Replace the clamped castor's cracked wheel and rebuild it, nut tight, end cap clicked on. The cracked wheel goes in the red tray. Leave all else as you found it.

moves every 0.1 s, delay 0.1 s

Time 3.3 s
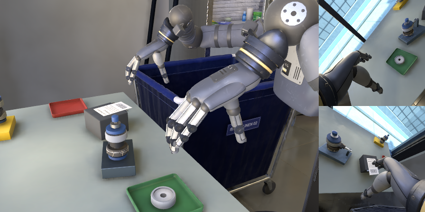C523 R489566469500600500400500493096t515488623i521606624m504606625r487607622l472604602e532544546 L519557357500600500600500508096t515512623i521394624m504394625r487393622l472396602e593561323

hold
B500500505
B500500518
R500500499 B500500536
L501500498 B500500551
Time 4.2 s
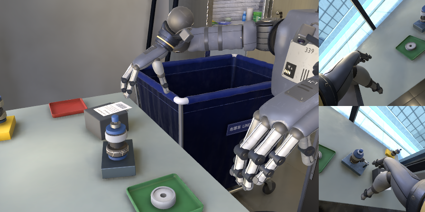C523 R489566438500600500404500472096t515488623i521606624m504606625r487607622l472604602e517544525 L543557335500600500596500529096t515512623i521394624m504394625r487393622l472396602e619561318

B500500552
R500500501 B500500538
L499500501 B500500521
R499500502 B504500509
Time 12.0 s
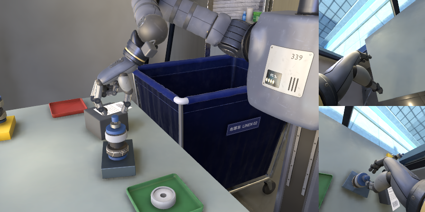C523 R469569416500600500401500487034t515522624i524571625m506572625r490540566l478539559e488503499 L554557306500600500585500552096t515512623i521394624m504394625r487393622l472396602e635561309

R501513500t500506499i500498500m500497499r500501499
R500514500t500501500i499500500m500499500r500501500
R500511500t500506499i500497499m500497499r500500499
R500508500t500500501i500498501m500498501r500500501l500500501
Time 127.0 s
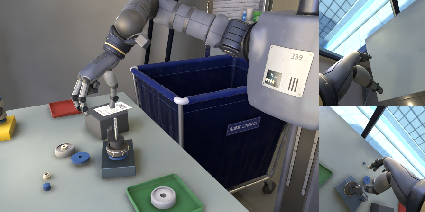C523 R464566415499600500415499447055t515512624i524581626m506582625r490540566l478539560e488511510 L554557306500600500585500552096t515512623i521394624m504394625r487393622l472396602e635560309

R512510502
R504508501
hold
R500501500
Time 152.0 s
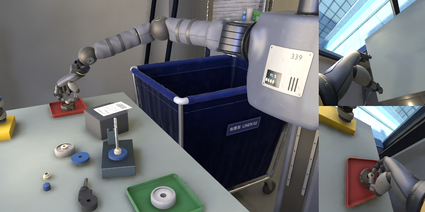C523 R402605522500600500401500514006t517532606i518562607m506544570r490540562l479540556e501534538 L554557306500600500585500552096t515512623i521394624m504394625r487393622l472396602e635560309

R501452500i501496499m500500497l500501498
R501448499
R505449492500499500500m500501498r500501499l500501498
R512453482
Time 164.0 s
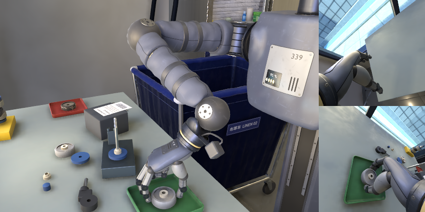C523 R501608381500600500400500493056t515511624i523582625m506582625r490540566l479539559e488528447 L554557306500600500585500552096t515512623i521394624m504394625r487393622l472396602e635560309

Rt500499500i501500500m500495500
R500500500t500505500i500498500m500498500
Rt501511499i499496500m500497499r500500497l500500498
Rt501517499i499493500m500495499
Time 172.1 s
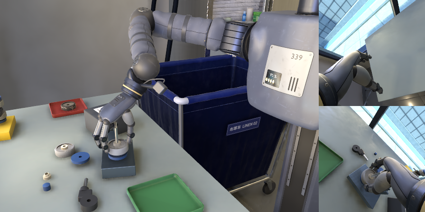C523 R469594417500600500415500447052t516513624i524581626m506580625r490543556l478542551e484524508 L554557306500600500585500552096t515512623i521394624m504394625r487393622l472396602e635560309

R499500501
R498500500
R497500499
R498500498t500515498
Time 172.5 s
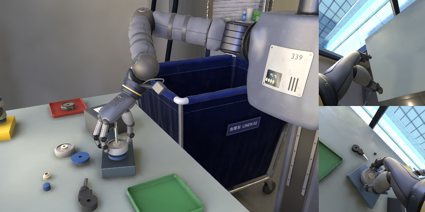C523 R469595417500600500415500447052t516513624i524580626m506580625r490543556l478542551e484524508 L554557306500600500585500552096t515512623i521394624m504394625r487393622l472396602e635560309

R500500498
R500500498
R501500498
R501501499
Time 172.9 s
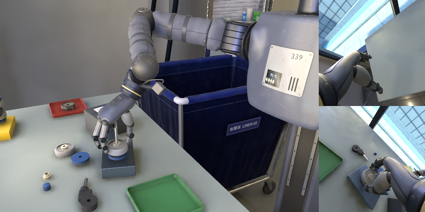C523 R469595416500600500415500447053t515512624i524580626m506580625r490543556l478542551e484524508 L554557306500600500585500552096t515512623i521394624m504394625r487393622l472396602e635560309

R501503500
R500503501
R500502501
hold
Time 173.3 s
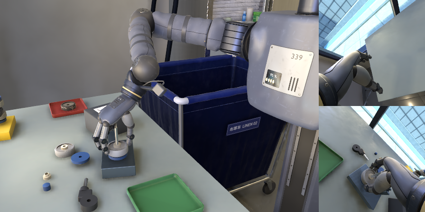C523 R469596416500600500415500447052t515513624i524580626m506580625r490543556l478542551e484525508 L554557306500600500585500552096t515512623i521394624m504394625r487393622l472396602e635560309

hold
R500501500t500508499i500496499m500497499
Rt499500500i500499500m500499500
Rt500498500i500502500m500501500
Rt500498500i500503500m500503500
Rt500497500i500504500m500504500
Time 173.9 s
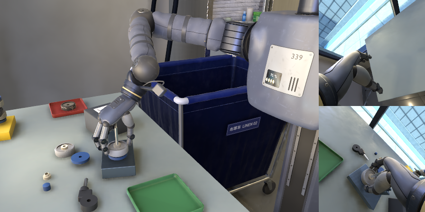C523 R469596416500600500415500447055t514511624i524581626m506581625r490543556l478542551e484525508 L554557306500600500585500552096t515512623i521394624m504394625r487393622l472396602e635560309

Rt500493500i500507500m500507500r500499502l500499501
Rt500495500r501496504l500499503
Rr500499505
Rr500499503l501499505
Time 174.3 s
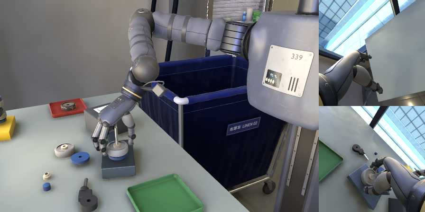C523 R469596416500600500415500447068t514505624i524588626m506588625r490541559l478541553e484525508 L554557306500600500585500552096t515512623i521394624m504394625r487393622l472396602e635560309

Rr500501504
R500494500l500500503
R500485500r500501503l500500502e502490502
R500472500r500500502e504484504
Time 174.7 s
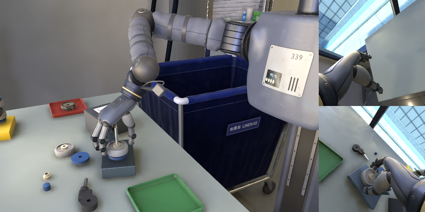C523 R469595416500600500415500447069t514505624i524589626m506588625r490541563l478540557e484525508 L554557306500600500585500552096t515512623i521394624m504394625r487393622l472396602e635560309

R500459500e506480506
R500450500r500499501l501500501
R500446499r500499501
R497465490
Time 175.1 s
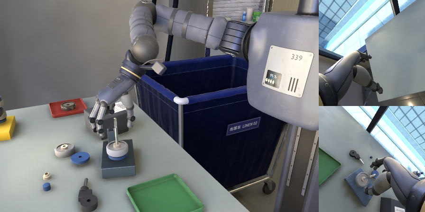C523 R469576416500600500415500447069t514505624i524589626m506588625r490541565l479540559e487515510 L554557306500600500585500552096t515512623i521394624m504394625r487393622l472396602e635561309

R492498474r500499501l500499501
R488525463e487504460
R487536460e488507457
R488538461
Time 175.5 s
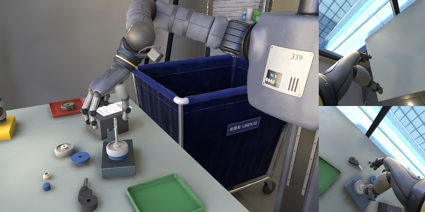C523 R466575407501600500415501447069t514505624i524589626m506589625r490540566l479539560e484514501 L554557306500600500585500552096t515512623i521394624m504394625r487393622l472396602e635560309

R488538462
R488538462
R488538463
R489533467
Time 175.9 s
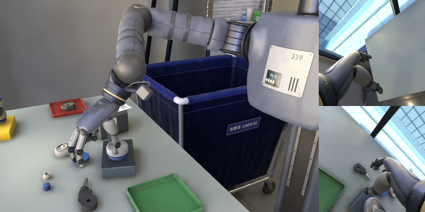C523 R461591391501600501415501447069t514505624i524589626m506589625r490540566l478539560e481521482 L554557306500600500585500552096t515512623i521394624m504394625r487393622l472396602e635560309

R492526474e501514470
R495517483e502508479
R497510490e501507488
R498505495
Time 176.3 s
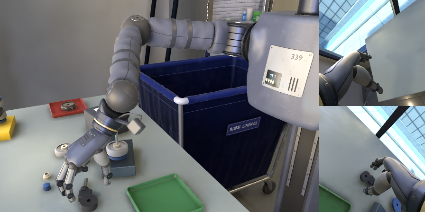C523 R458602379501600501415501447069t514505624i524589626m506589625r490540566l478539560e481528469 L554557306500600500585500552096t515512623i521394624m504394625r487393622l472396602e635561309

R499502498
R500501500
hold
hold
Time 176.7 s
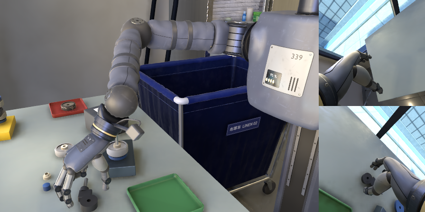C523 R457604378500600500415500447069t514505624i524589626m506589625r490540566l478539560e481529468 L554557306500600500585500552096t515512623i521394624m504394625r487393622l472396602e635560309

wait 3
R500506501t501506500i500496500m500495500
R500513502
R500515502t500506500i500496500m500495500
R500512501t500501500i500501500m501500500
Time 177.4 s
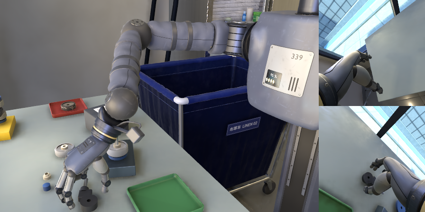C523 R457607378500600500415500447060t515509624i524585626m506584625r490540566l478539560e481532468 L554557306500600500585500552096t515512623i521394624m504394625r487393622l472396602e635560309

R500508500t500505500i500498500m500498500r500500499l500500499
R500505500t500501500i500497500r500501500
Rt500504500i500498500m500497500
R500501500t500499500i500498500m500499500l501500500
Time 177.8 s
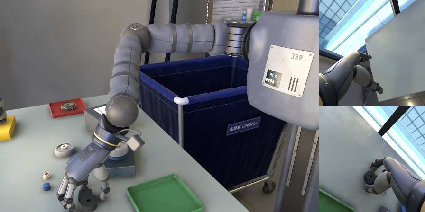C523 R457610378500600500415500447055t515513624i524583626m506582626r490540566l478539559e481533468 L554557306500600500585500552096t515512623i521394624m504394625r487393622l472396602e635560309

hold
hold
Rt500504500i500496500m500496500
Rt500505500i500495500m500495500
Ri500495500m500495500
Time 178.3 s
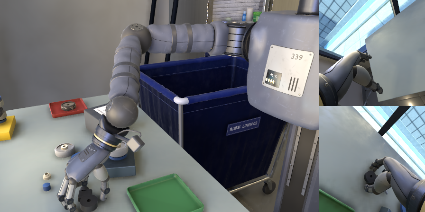C523 R457610378500600500415500447051t515514624i524580626m506579625r490541566l479539559e481533468 L554557306500600500585500552096t515512623i521394624m504394625r487393622l472396602e635560309

Rt500504500i500495500m500495500
Rt500504500i500495500m500495500
Ri500494500m500495500
Rt500504500i500494500m500495500
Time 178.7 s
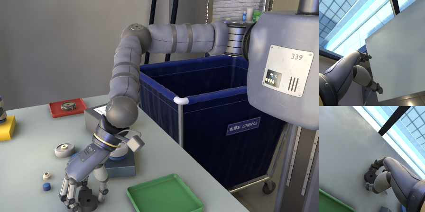C523 R457610378500600500415500447039t515519624i524573626m506573625r490541566l479539559e481533468 L554557306500600500585500552096t515512623i521394624m504394625r487393622l472396602e635560309

Rt500504500i500494500m500495500
Rt500499500i500494500m500494500
Rt500504499i500497499m500498499
Rt501512498i499496498m500497498r500500498l500501498
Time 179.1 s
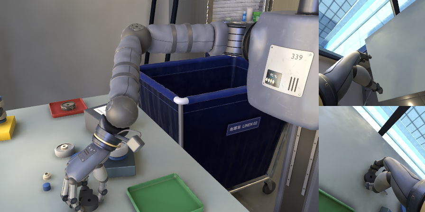C523 R457610378500600500415500447034t515520625i524569626m506569626r490541566l479539559e481533468 L554557306500600500585500552096t515512623i521394624m504394625r487393622l472396602e635560309

Rt501520496i499495498m500495497r500500497l500500497
R500498500i499493498m500493497
R500491500i499491498m500492497r500500497l501500498
R500482501i499490498m500491497r500500497l501501498
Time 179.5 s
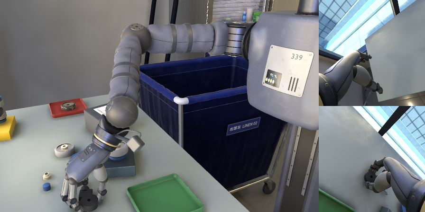C523 R457610378500600500415500447032t515522624i524569625m506569625r490541563l479539557e481533468 L554557306500600500585500552096t515512623i521394624m504394625r487393622l472396602e635560309

R501470504l501501498e500481508
R503460509i499491498r500500497l500500498e500476514
R507456519e500474524
R510457530t502517496r500500497l500500498e501475534
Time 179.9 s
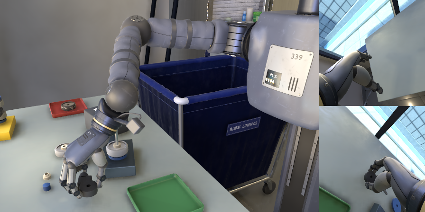C523 R458596381500600500415500447032t515522624i524568625m507569625r490541560l479540554e481524474 L554557306500600500585500552096t515512623i521394624m504394625r487393622l472396602e635560309

R512460537500499500500e503476541
R513463541
R513465542m499492498r499501498l500501499
R513466542
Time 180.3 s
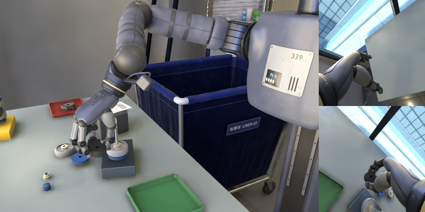C523 R463580397500600499416499446032t516522624i524568625m507569625r490541558l479540552e483515493 L554557306500600500585500552096t515512623i521394624m504394625r487393622l472396602e635560309

R513467541501499499500
R513470539t501517496m500492497r500502499l500501499
R509486529e511495529
R505504517
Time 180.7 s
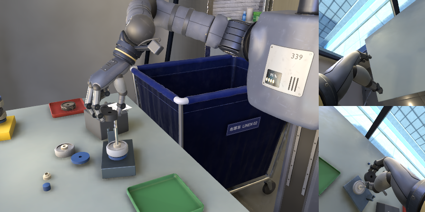C523 R468567412500600499416500446031t516522624i524568625m506569625r490542556l478541551e486513507 L554557306500600500585500552096t515512623i521394624m504394625r487393622l472396602e635560309

R502511507
R500508502
R500504500
hold
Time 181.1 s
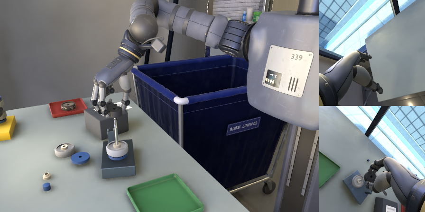C523 R469570416500600500416500446031t516522624i524568625m506569625r490543556l478542551e488513511 L554557306500600500585500552096t515512623i521394624m504394625r487393622l472396602e635560309

hold
hold
hold
hold
hold
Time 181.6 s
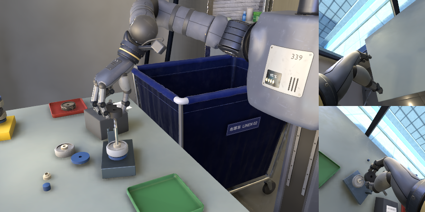C523 R469570416500600500416500446031t516522624i524568625m506569625r490543556l478542551e488513511 L554557306500600500585500552096t515512623i521394624m504394625r487393622l472396602e635560309

R500500500500498501500
R500501500500496501500
R500503500500496500500
R500504500500497499500
R500505500500498500500
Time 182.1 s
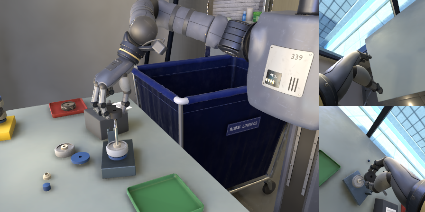C523 R469571416500600500419500442031t516522624i524568625m506569625r490543556l478542551e488514512 L554557306500600500585500552096t515512623i521394624m504394625r487393622l472396602e635560309

R500505500
R501503500
hold
hold
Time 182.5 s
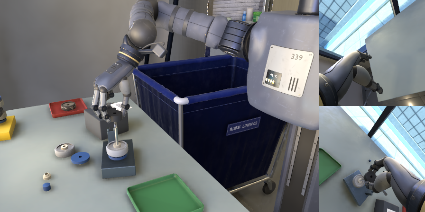C523 R469573416500600500420500441031t516522624i524568625m506569625r490543556l478542551e487515512 L554557306500600500585500552096t515512623i521394624m504394625r487393622l472396602e635560309

hold
R500507500
R500514500t500517496i498491498
R500516500
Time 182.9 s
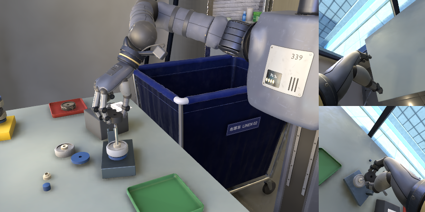C523 R469575416500600500420500441031t516522624i524568625m506569625r490543556l478542551e487516512 L554557306500600500585500552096t515512623i521394624m504394625r487393622l472396602e635560309

R500513500
R500509500t499511498i499494499m501494498
R500506500
hold
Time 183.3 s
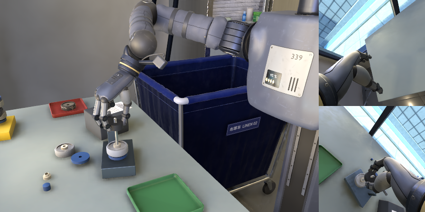C523 R469579416500600500420500441032t515522624i524568625m506569625r490543556l478542551e486518511 L554557306500600500585500552096t515512623i521394624m504394625r487393622l472396602e635560309

Rt501514497i499493498
Rt501516497i499492498m499493498
Rt501517496m499492497
hold
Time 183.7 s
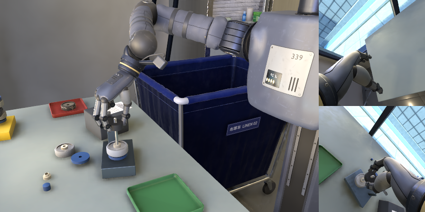C523 R469579416499600500420500441031t515522624i524568625m506569625r490543556l478542551e486518511 L554557306500600500585500552096t515512623i521394624m504394625r487393622l472396602e635560309

R500501500
R499500500i498492498
R500500500
hold
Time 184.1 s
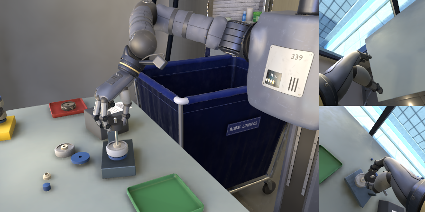C523 R469579416500600500420500441031t515522624i524568625m506569625r490543556l478542551e486518511 L554557306500600500585500552096t515512623i521394624m504394625r487393622l472396602e635560309

Rt501514497i499493498m500493498
Rt501512498i499494499m500494499
hold
R500501501m500494498
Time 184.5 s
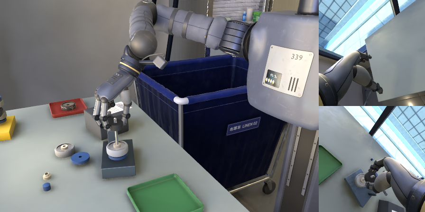C523 R469579416500600500420500441032t515522624i524568626m506569626r490543556l478542551e486518511 L554557306500600500585500552096t515512623i521394624m504394625r487393622l472396602e635560309

hold
hold
R499500500
hold
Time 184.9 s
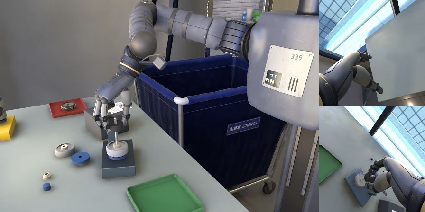C523 R469580416500600500420500441032t515522624i524568626m506569626r490543556l478542551e486518511 L554557306500600500585500552096t515512623i521394624m504394625r487393622l472396602e635560309

hold
R500500499
R500501499
R500501500
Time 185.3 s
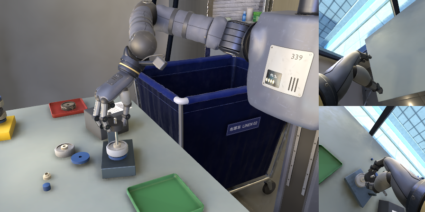C523 R469580416500600500420500441032t515522624i523568626m506569625r490543556l478542551e486518511 L554557306500600500585500552096t515512623i521394624m504394625r487393622l472396602e635560309

hold
hold
R500511500
R501521500e497507497
R500525500e497507497
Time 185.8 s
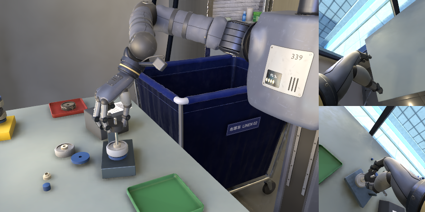C523 R469583416500600500419500441032t515522624i523568626m506568625r490543556l478542551e486520511 L554557306500600500585500552096t515512623i521394624m504394625r487393622l472396602e635560309

R500522500
R500516500
R500508500
R500503500
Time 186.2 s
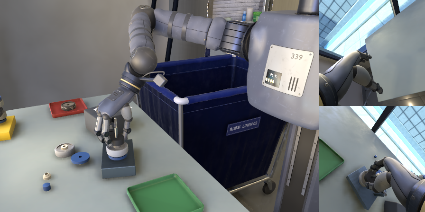C523 R469591416500600500420500441032t515521624i523568626m506568625r490543556l478542551e485523509 L554557306500600500585500552096t515512623i521394624m504394625r487393622l472396602e635560309

R500501500
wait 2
Rt500506499i500497499m500497499
Rt499500500i500499500m500499500
Rt500498500i500502500m500502500
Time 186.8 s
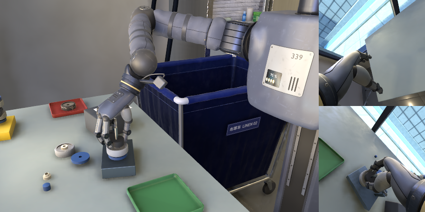C523 R469592416500600500420500441032t515521624i524568626m506569625r490543556l478542551e485523509 L554557306500600500585500552096t515512623i521394624m504394625r487393622l472396602e635560309

Rt500498500i500503500m500503500
Rt500497500i500504500m500504500
Rt500493500i500509500m500508500r500499502l500499501
Ri500511500m500510500r500497503l501498505
